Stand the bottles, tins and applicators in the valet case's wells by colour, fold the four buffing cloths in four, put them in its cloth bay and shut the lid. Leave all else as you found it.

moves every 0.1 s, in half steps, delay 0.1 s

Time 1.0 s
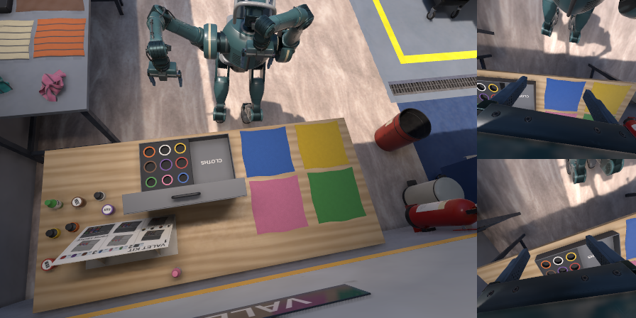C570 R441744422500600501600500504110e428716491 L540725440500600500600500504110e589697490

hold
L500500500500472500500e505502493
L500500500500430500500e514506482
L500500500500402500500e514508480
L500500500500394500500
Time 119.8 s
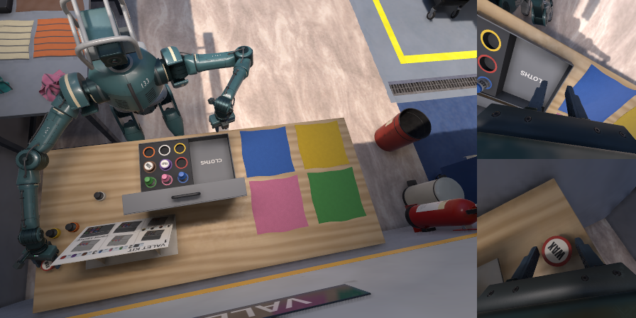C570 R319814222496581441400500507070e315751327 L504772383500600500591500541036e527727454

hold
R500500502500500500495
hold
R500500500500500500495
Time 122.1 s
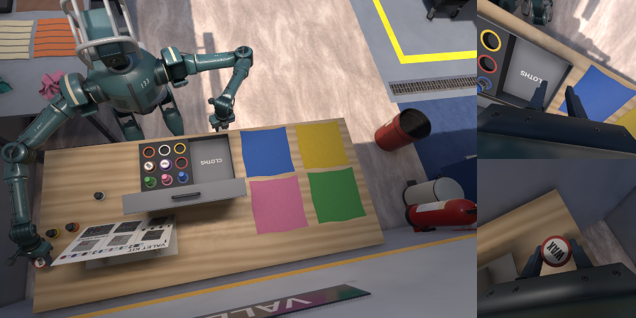C570 R319798229497581441400500505050e300741335 L504772383500600500591500541036e527727454

R493460593500492500500
R495460595502492498500
R495460595502492498500
R501464595502492500500
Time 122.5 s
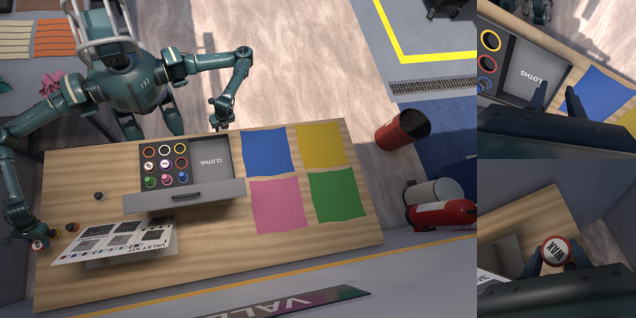C570 R317789248500581441400500500050e284739350 L504772383500600500591500541036e527727454

R519468590500492500500
R540472584500492500500
R561478573502494500500
R578484563502494500500
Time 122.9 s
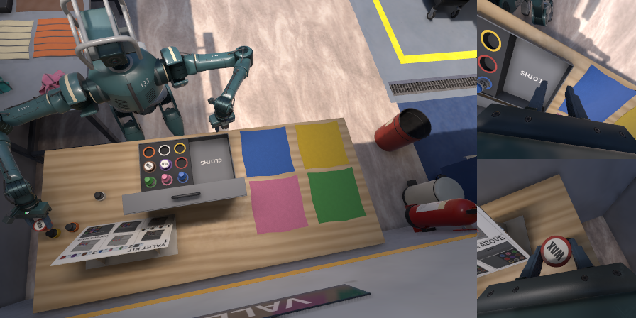C570 R323783267503581441400500495050e278739361 L504772383500600500591500541036e527727454

R586488558
R586488558500496500500
R586490558500494500500
R585490556500494500500
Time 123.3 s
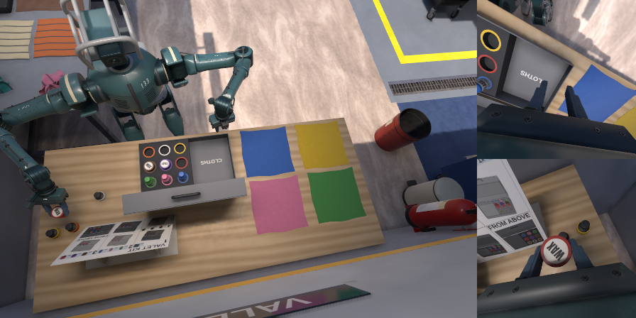C570 R340780279505581441400500492050e279738358 L504772383500600500591500541036e527727454

R585488556500496500500
R586488558500496500500e529492458
R586488558500494500500e537488453
R586488558e542486447
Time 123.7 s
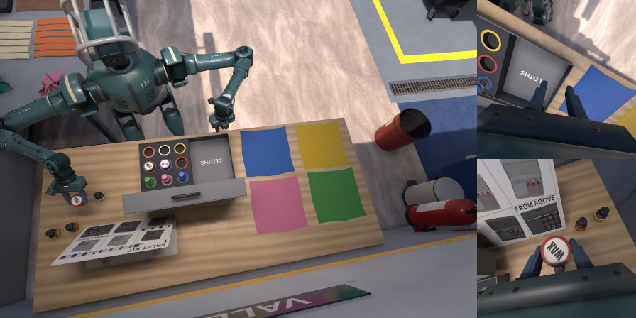C570 R358777292507581441401500488050e285737349 L504772383500600500591500541036e527726454

R586490558502496500500e553486439
R585490556502494500500
R587490554
R591494552500494498500
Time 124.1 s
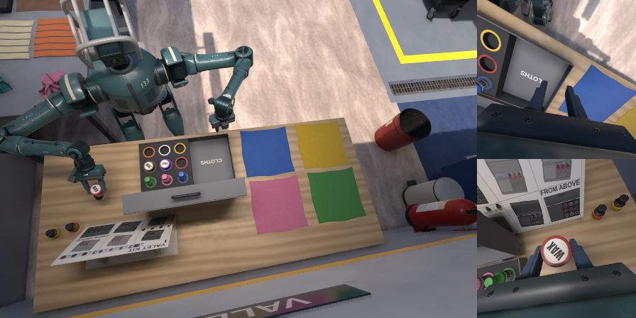C570 R376775304509581442401500485050e298734336 L504772383500600500591500541036e527727454

R594496547500494500500
R594498543500494500500e604484443
R596500541500494500500e605482451
R596500541500494500500
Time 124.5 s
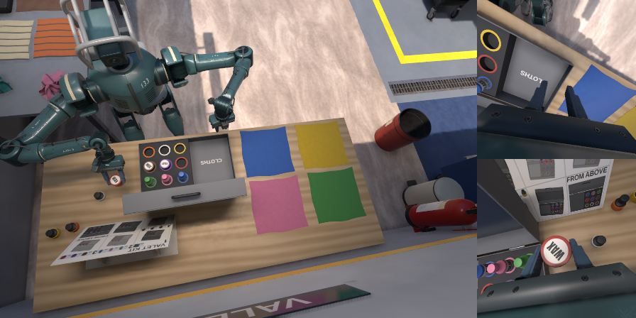C570 R396774313511581442402500481050e320731324 L504772383500600500591500541036e527727454

R596500541502492500500
R596500541500492498500
R594502541500494498500
R594502543500494500500
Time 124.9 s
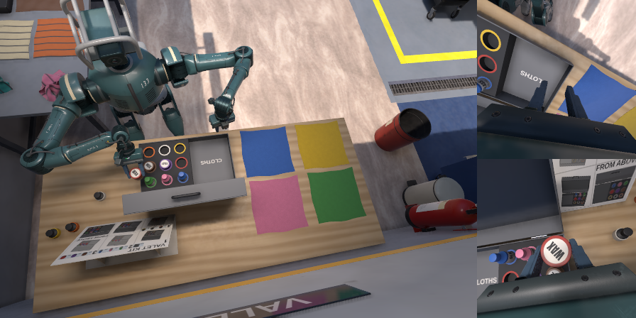C570 R416775322514581443403500476050e344730319 L504772383500600500591500541036e527727454

R592510545500492500500
R587520550500492500500
R581532553500492500500
R579538553500492498500
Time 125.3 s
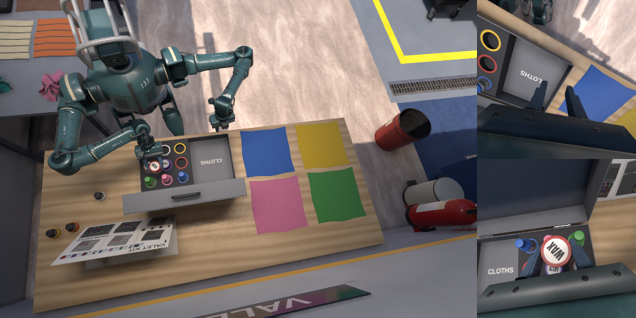C570 R435778332517581444404500471050e366731321 L504772383500600500591500541036e527727454

R575544553500492498500
R571546552500492500500
R558544543500494500500
R540540531
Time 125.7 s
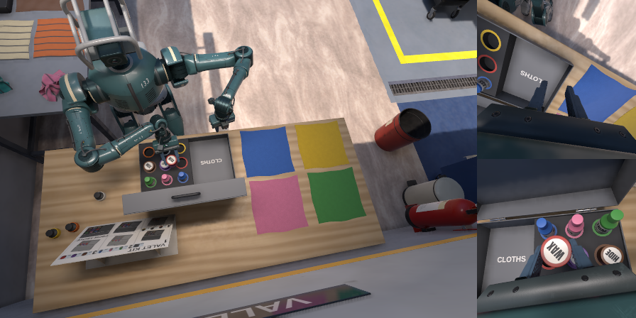C570 R450787343519581444406500466050e382737327 L504772383500600500591500541036e527727454

R522540517
R509540507500498500500
R502534502
R500522500
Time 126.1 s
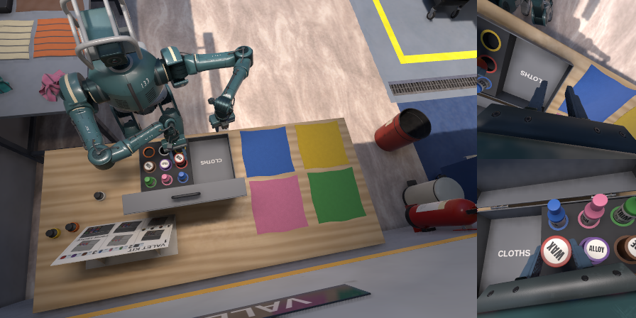C570 R454796346520581445406500465050e386741329 L504772383500600500591500540036e527727454

R500510500
hold
hold
hold
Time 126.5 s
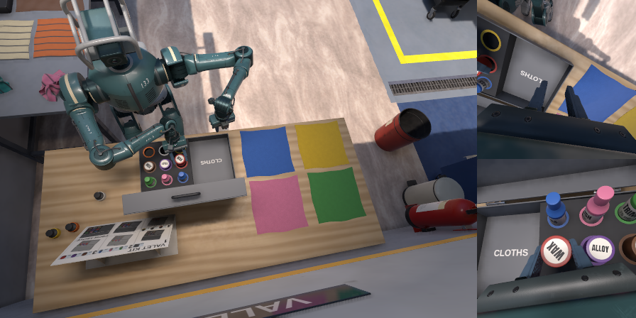C570 R454798346520581445406500465050e386742329 L504772383500600500591500541036e527727454

R500506498
R502510496
R502510496
R502508498
R500510500
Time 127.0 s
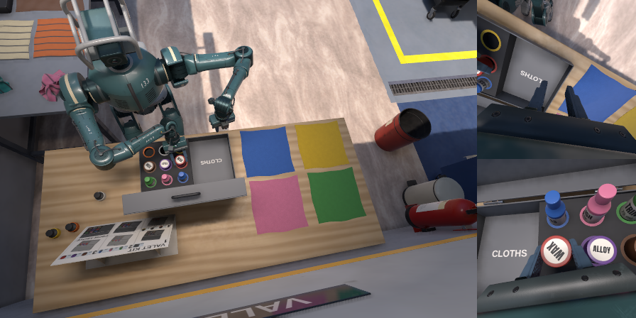C570 R455800346520581445406500465050e386743329 L504772383500600500591500541036e527727454

R500516500
R500518500
R500518500
R500514500
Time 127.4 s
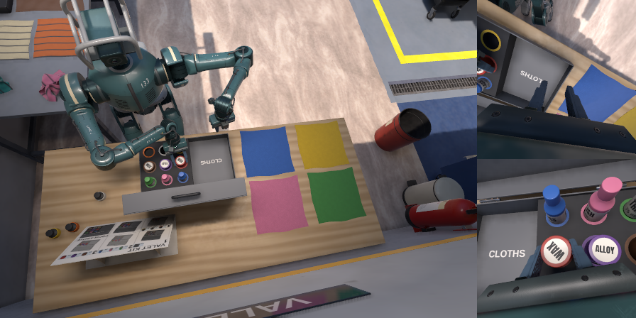C570 R455803345520581445406500465050e386745329 L504772383500600500591500541036e527727454

R500510500
R500506502
hold
hold
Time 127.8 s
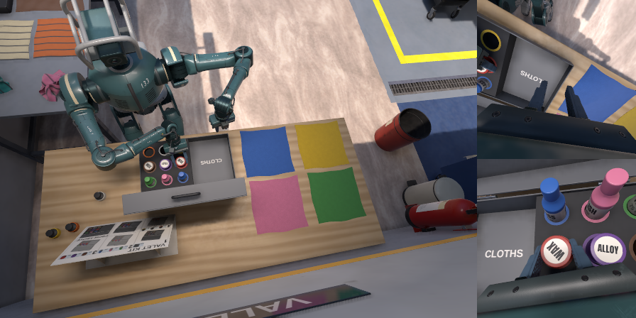C570 R455805345521581445406500465050e386746330 L504772383500600500591500541036e527727454

hold
R500502500500500500516
hold
hold
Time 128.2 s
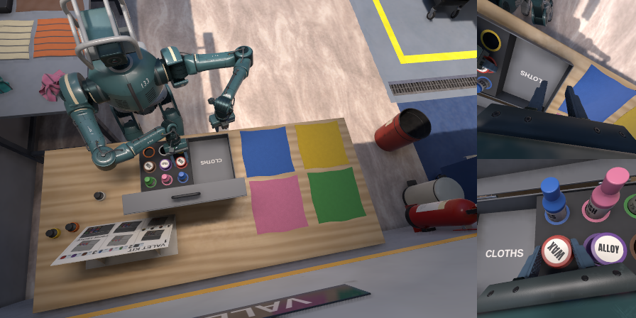C570 R455805346521581445406500465064e386746330 L504772383500600500591500541036e527727454

hold
hold
hold
R496486500
R495470505
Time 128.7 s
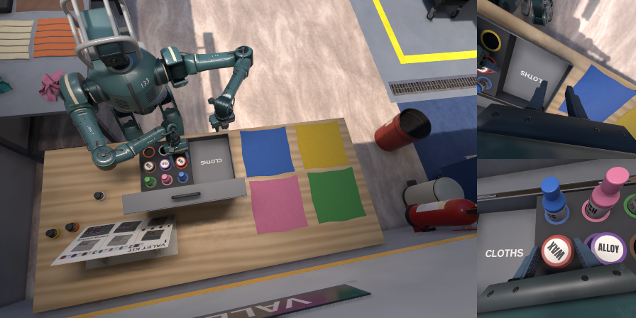C570 R454804346520581445406500465066e386745330 L504772383500600500591500541036e527727454

R493450507
R489442507502502500500e493464493 Le500500498
R470442500508504501500
R448448490513506505495
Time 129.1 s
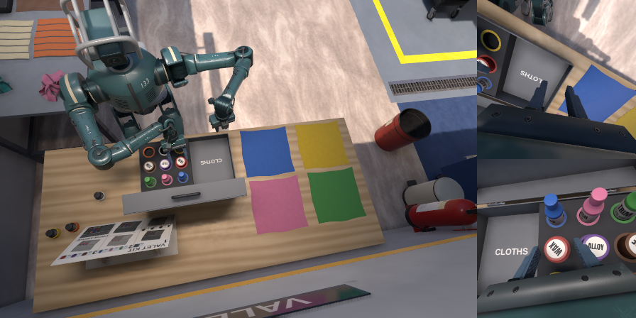C570 R451793347520582446406501466066e384739328 L504772383500600500591500541036e527727454

R427460477519508506500
R414468470523510507495
R405476465523512507500
R405482465521512508494
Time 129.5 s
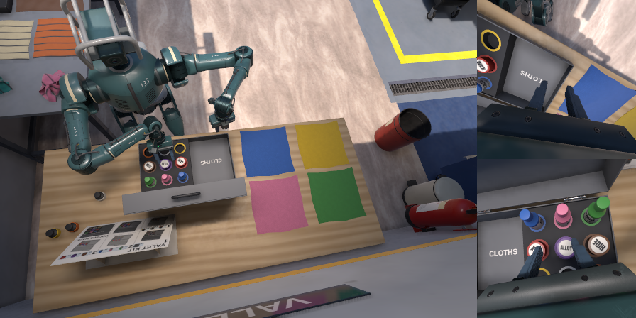C570 R434785341513590458404501473056e366737321 L504772383500600500591500541036e527727454

R405488463521512506500
R405492463519512504500
R403498461515510504500
R405502461513510505500
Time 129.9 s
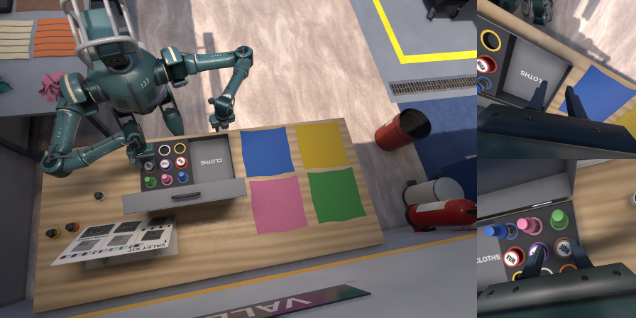C570 R414784333507595469402501481050e342738319 L504772383500600500591500540036e527727454

R406504459512510503500
R406502459510510503500
R404504459510510503500
R406504457510510503500
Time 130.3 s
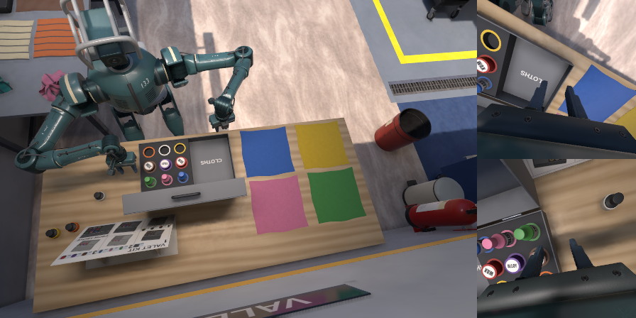C570 R394784325504597477401501488050e318739324 L504772383500600500591500541036e527727454

R408504453508508501500
R411504448506508501500e415494548
R414504442504508502500
R418506437502508502500
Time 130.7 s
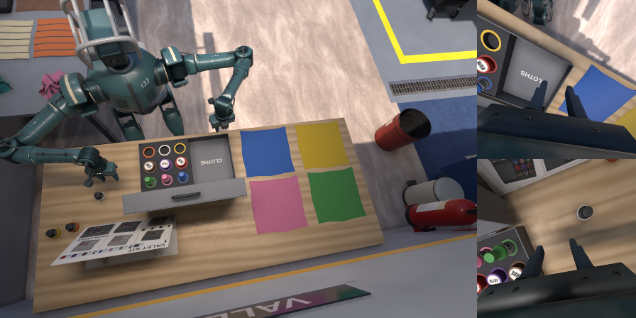C570 R375785314502598482400501494050e300739335 L504772383500600500591500541036e527727454

R421508433
R423506431500504502500
R425506428500506500500
R427506428500506500500
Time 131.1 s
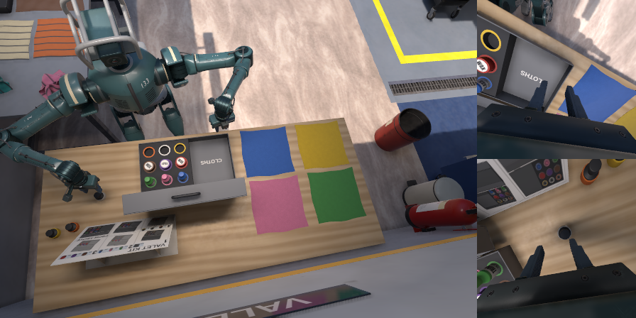C570 R358786300501599483400501498050e291739342 L504772383500600500591500541036e527727454

R427506430498506500500
R427506430498506500500
R427510430
R433514431500504502500
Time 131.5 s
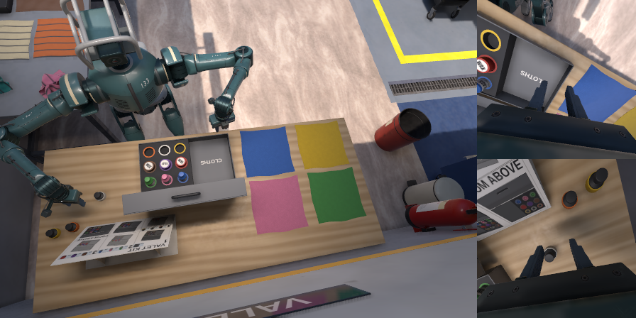C570 R343788285501599483400501501050e288740345 L504772383500600500591500541036e527727454

R446518438
R461524446498502500500
R474534451498502500500
R482540454e518500480
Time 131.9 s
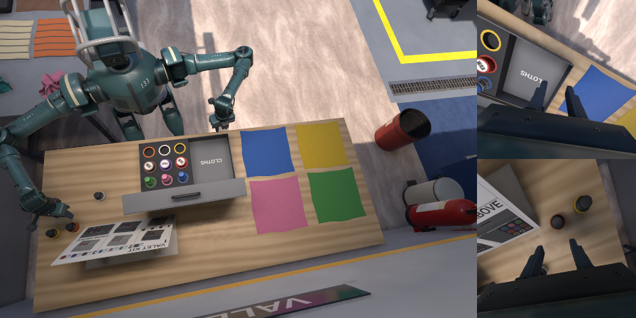C570 R334793273500599483400501503050e290741343 L504772383500600500591500541036e527727454

R490534465e518502482
R495522476
R499514490500500500500
R500504496
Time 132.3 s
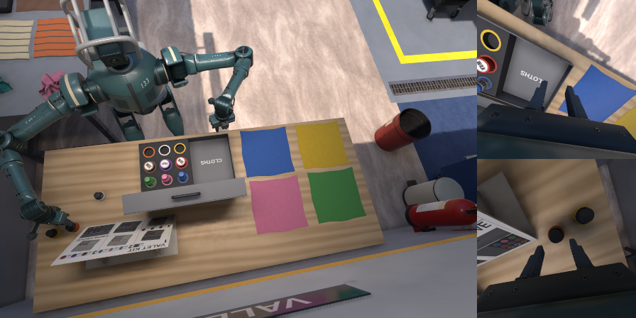C570 R332799267500599483400500504050e293742340 L504772383500600500591500541036e527727454

hold
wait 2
R500508498
R501518494
R503530492
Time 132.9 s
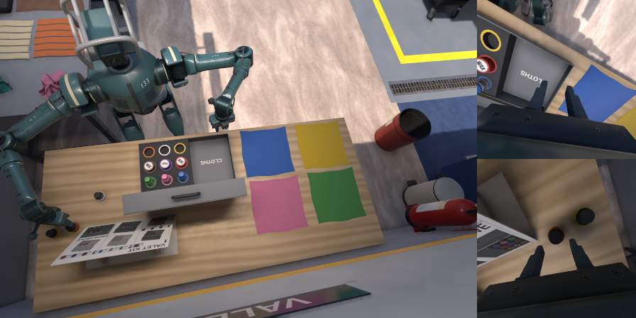C570 R332800267500599483400500504050e294742340 L504772383500600500591500541036e527727454

R503538490
R501544492
R501542494
R502534498
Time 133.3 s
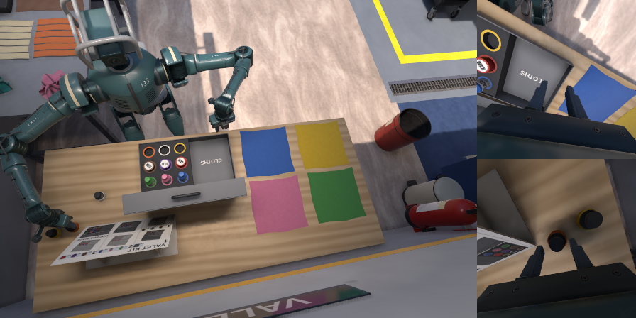C570 R333808265500599483400500504050e296745338 L504772383500600500591500540036e527727454

R500522500
R500510500
hold
hold
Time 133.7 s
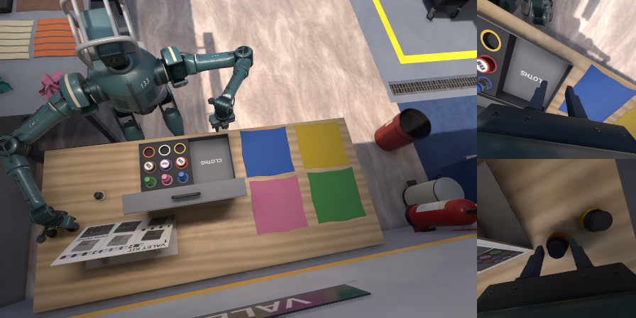C570 R333812265500599483400500504050e296746338 L504772383500600500591500541036e527727454

R500500500500500502495
hold
R500500500500500500495
hold
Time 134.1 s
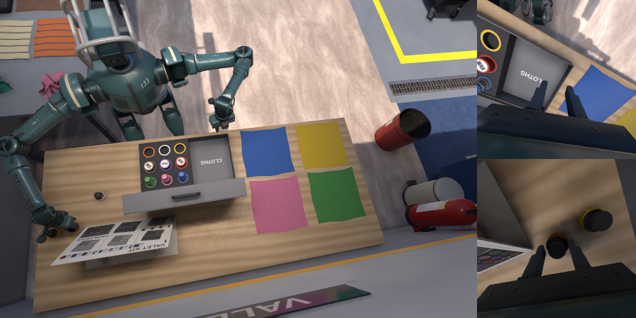C570 R333812265499599483400500504040e296746338 L504772383500600500591500541036e527727454

R500500500500500500495
hold
R500500500500500500495
hold
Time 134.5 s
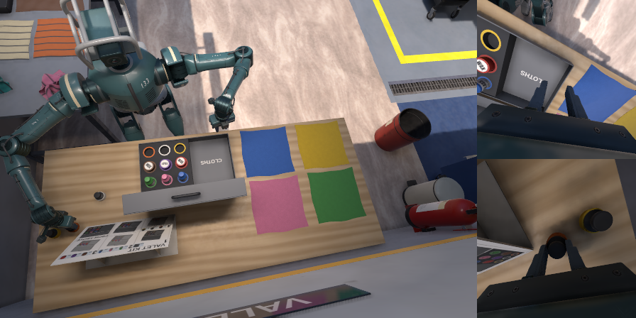C570 R333812265499599483400500504030e296746338 L504772383500600500591500541036e527727454

R500500500500500500495
hold
R500500500500500500495
hold
R500500500500500500495
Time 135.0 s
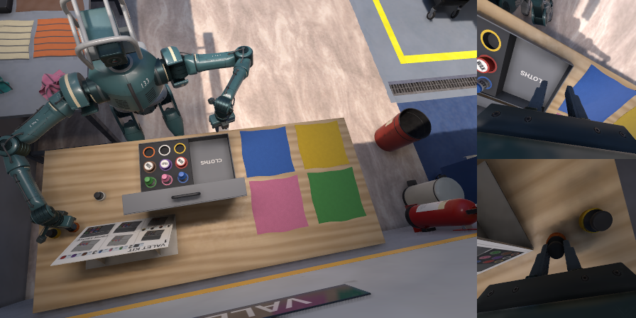C570 R333812265499599483400500504026e296746338 L504772383500600500591500541036e527727454

hold
R500500500500500500505
hold
R500500500500500500505
R500494500
R500480500500500500505
R502460504
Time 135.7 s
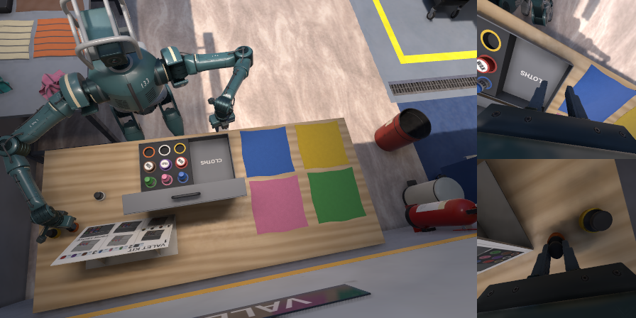C570 R333811265499599483400500504023e296745338 L504772383500600500591500541036e527727454

R505442507
R508436519500498500505
R516440532500496500500
R527450553500494500500
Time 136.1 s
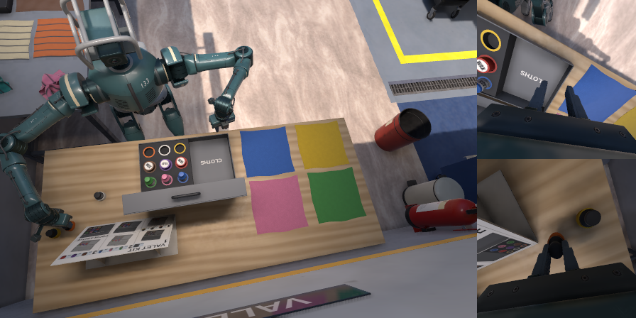C570 R334799268499599483400500502022e293742340 L504772383500600500591500541036e527727454

R537458572500492500500
R542466586502492500500
R545468591502492500500
R549470589502492500500
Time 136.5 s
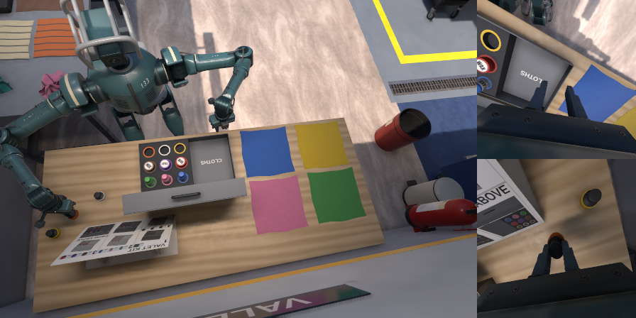C570 R342791283500598483400499497022e288740346 L504772383500600500591500541036e527727454

R555476586502492500500
R564482581502492500500e503490496 Le500500502
R574490576500492500500
R579494573500494498500
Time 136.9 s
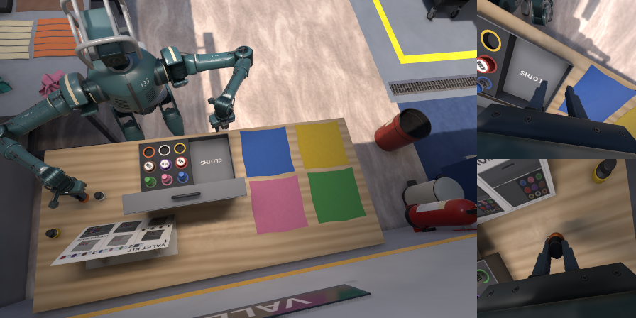C570 R354786301501598483400499491022e289739345 L504772383500600500591500541036e527727454

R583498571502494500500
R583498567502494500500
R583500567502494500500
R583500567500494498500e564494448
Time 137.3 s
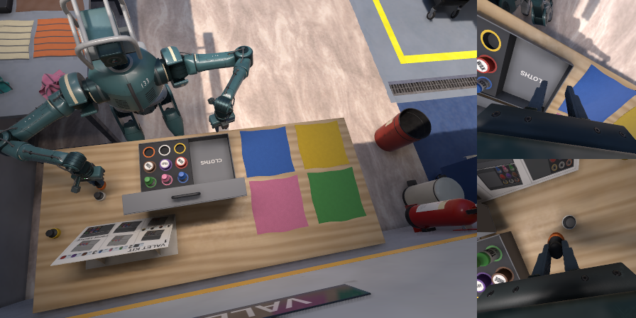C570 R371785315501599483401499487022e298739336 L504772383500600500591500541036e527727454

R583498567500494500500
R581498569500494500500
R579500571502494500500
R575500574502494498500
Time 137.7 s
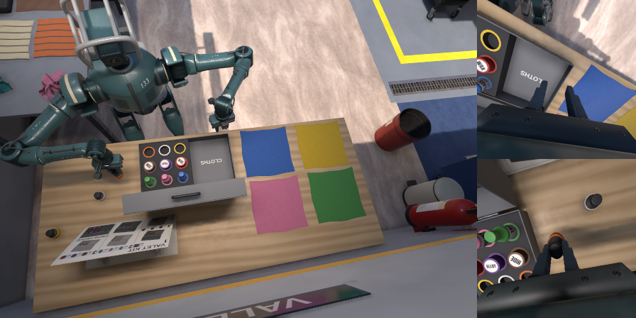C570 R388785330502598483401499483022e316739325 L504772383500600500591500541036e527727454

R570502578500494500500
R563506585500492500500
R557508588500492500500
R550512583502492500500
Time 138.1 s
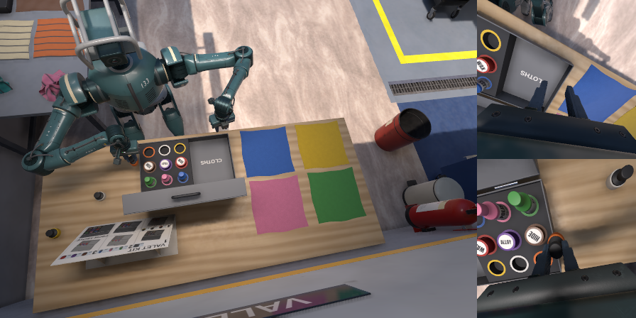C570 R402786347503598483402499478022e339739319 L504772383500600500591500541036e527727454

R543518569502494500500e588502497
R530528549
R515538524500498498500
R505538509
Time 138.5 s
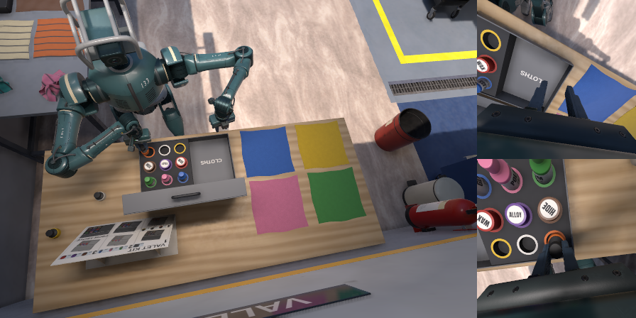C570 R410790360503599483403499475022e353741319 L504772383500600500591500541036e527727454

R500528502
R500516500
hold
hold
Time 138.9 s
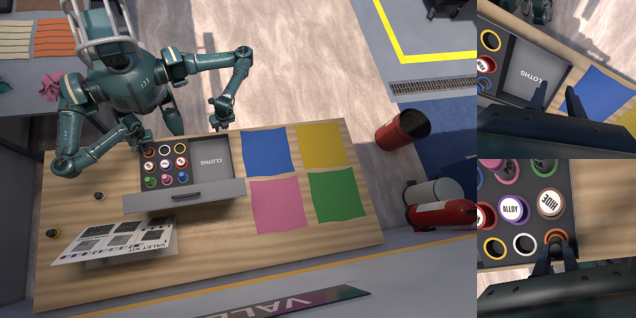C570 R411796360504598483403500474022e353744319 L504772383500600500591500540036e527727454

R500500500
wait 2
R502504500500500500508
R502508500
R502508500
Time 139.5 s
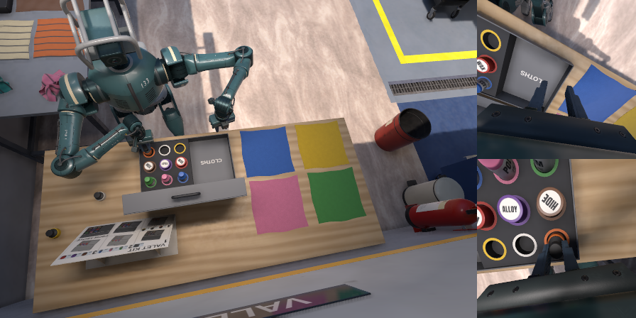C570 R411797360504598483403500474022e353744319 L504772383500600500591500541036e527727454

R500508500500500500508
R500510500
R500516498
R500518498500500500508
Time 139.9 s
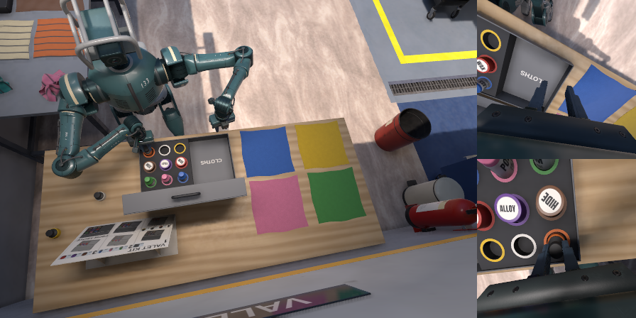C570 R411799360504598483403500474023e353746319 L504772383500600500591500541036e527727454

R500518500
R500516500
R500512500
R500506500
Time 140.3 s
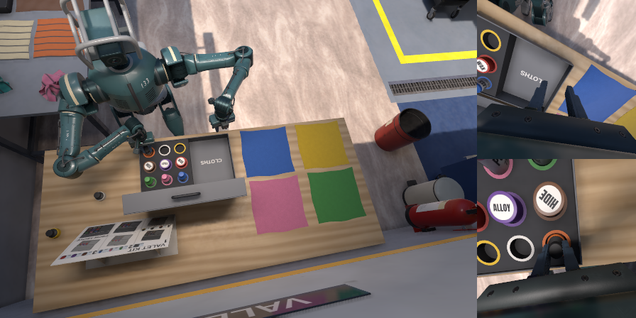C570 R411802360504598483403500474023e353747319 L504772383500600500591500541036e527727454

hold
hold
R500500500500500500523
hold
